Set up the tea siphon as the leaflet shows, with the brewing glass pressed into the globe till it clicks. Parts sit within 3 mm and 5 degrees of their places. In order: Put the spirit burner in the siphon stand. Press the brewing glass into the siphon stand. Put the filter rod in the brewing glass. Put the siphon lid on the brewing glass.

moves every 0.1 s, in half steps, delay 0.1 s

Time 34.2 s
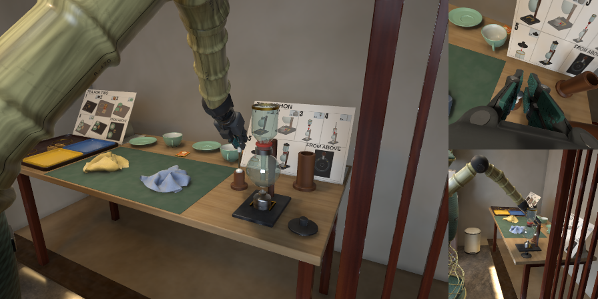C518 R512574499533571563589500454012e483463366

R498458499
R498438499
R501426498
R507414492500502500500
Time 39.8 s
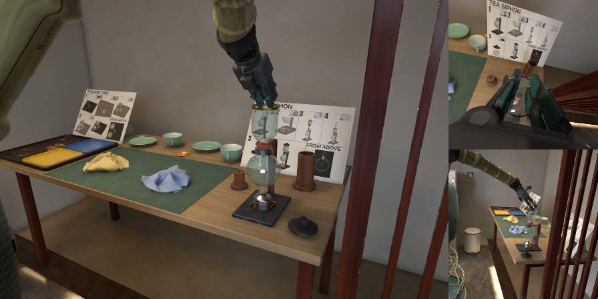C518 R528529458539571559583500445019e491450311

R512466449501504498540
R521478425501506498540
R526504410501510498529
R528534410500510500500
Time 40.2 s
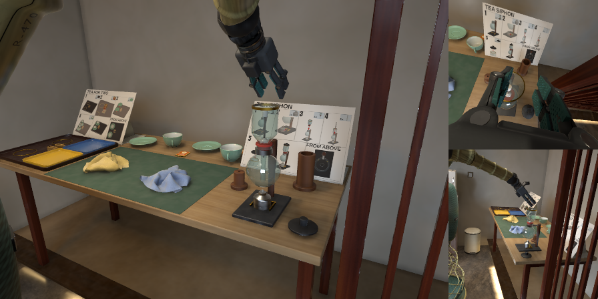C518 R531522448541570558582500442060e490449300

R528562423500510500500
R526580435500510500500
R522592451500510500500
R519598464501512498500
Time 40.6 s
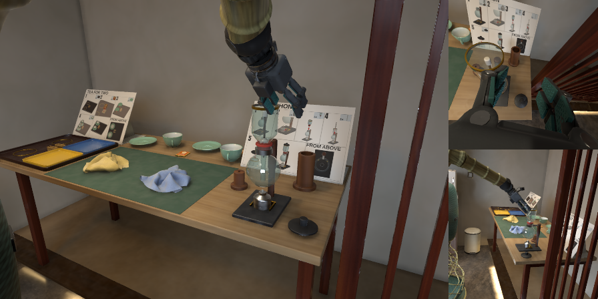C518 R536531432545569556578500437066e490450288

R518604473501512498500
R518606481500510500500
R518608485500510500500
R516606491501510498500
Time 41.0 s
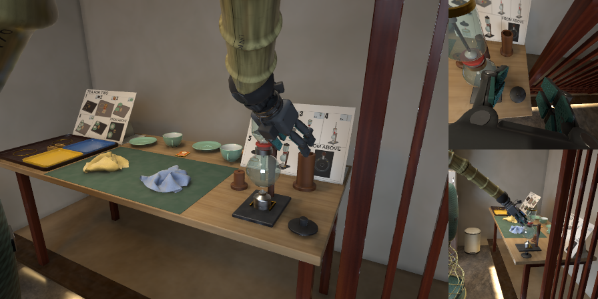C518 R541553424550569552572500431066e496454292

R511606498501508498500
R512604502501508498500
R513594505
R512578507502502501500
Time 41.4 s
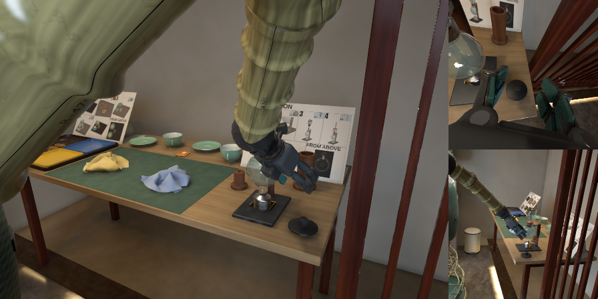C518 R544577422554568549567500426066e510468298

R509554505
R504532506e515520516
R501514504e504506512
Re501502504
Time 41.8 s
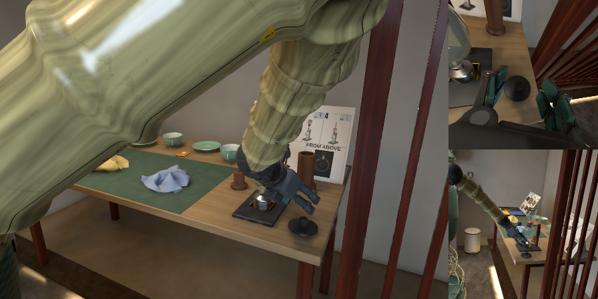C518 R547592424555568548566500425066e518478302

hold
hold
R506514506500500500482
R514528514
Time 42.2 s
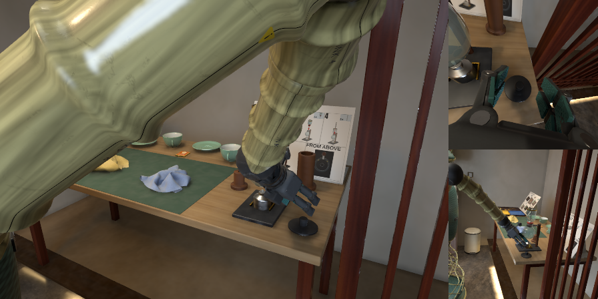C518 R547593424555568549566500425066e518478303

R519538518
R517536517
R514532516
R512526513
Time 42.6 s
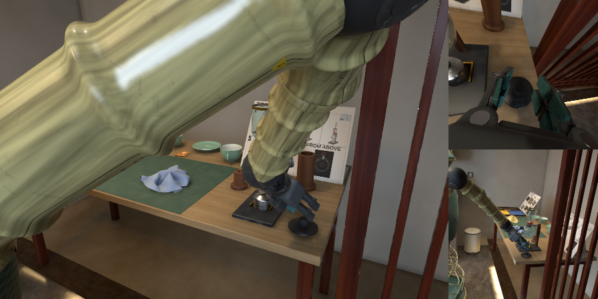C518 R550599427555568548566500425048e521483307

R511524510
R509520510
R504512506
hold
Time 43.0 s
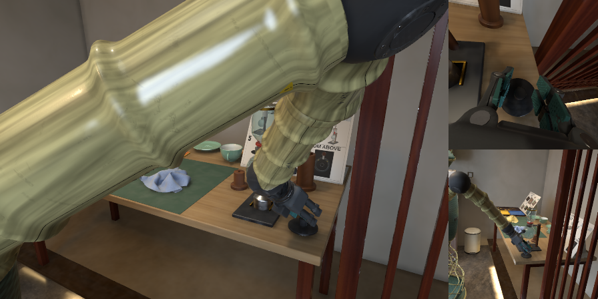C518 R553606430555568548566500425048e524488311

hold
R500498500500500500473
hold
hold
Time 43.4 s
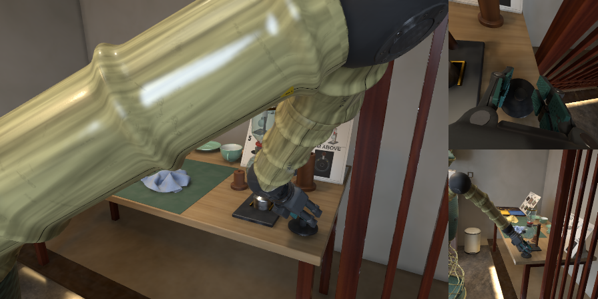C518 R554606430555568548566500425046e524488311

hold
hold
hold
R498478499
R498454499
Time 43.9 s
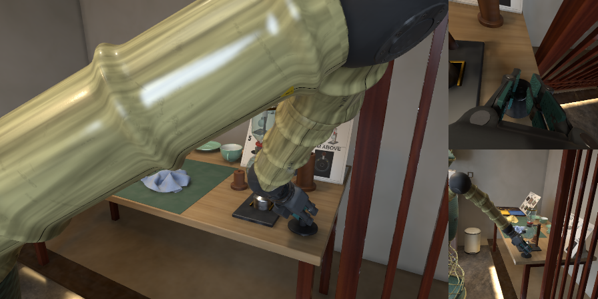C518 R554606430555568548566500425022e524488311

R498430499
R501414498498498499500
R501402498e447424481
R498396499500498500500e442424483
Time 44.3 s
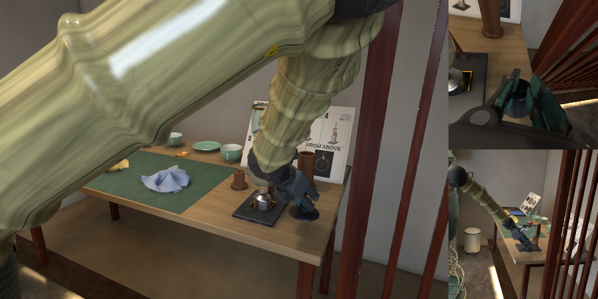C518 R554592430555568549567500425022e518478307

R497394501500496500500e440424485
R497394503500496500500e437428486
R496396505
R493398508500496500500
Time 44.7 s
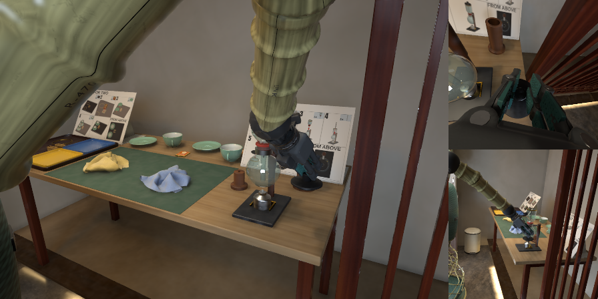C518 R553569430553568550569500427022e505462303

R490396511
R487396512498496499500
R483398517
R481400523500498500500
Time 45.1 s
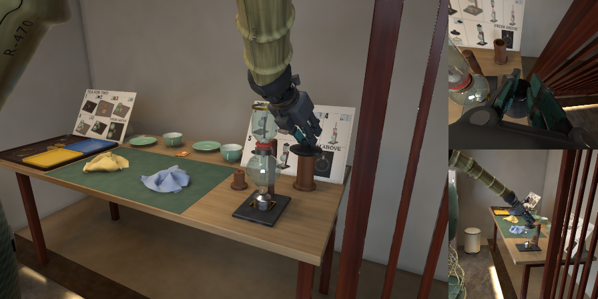C518 R551547432552568552571500429022e492450300

R475402527500496500500
R471406534500496500500
R463414544500496500500
R453424553500496500500
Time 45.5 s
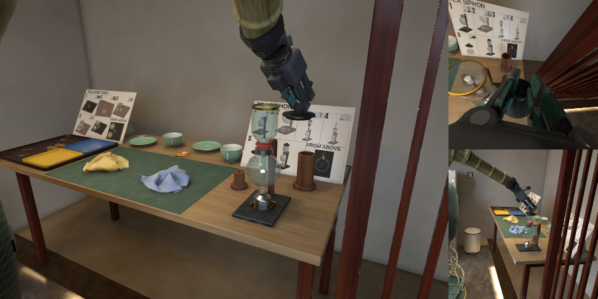C518 R546525437551568553572500431022e487446298

R445444563
R441464568
R447496564500498500500
R458520551
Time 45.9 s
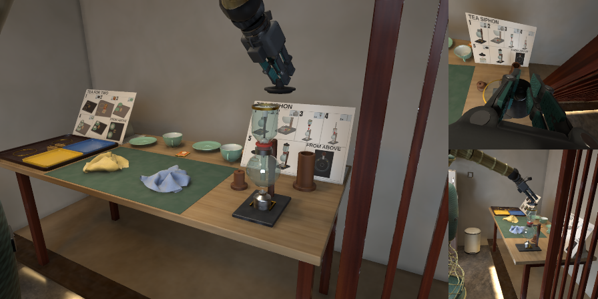C518 R535513450550568554574500432022e482443306

R475528529
R487524512
R494514504
hold
